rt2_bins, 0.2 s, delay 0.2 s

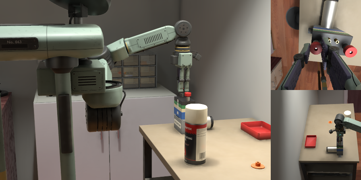R 595 283 180, 0 0 -100, 13 -99 0, 24. Base. Camera 93 -1206 486, 20 96 -20, 98 -20 -1

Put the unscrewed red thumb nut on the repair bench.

0 128 128 129 128 128 211 254 128 128 128
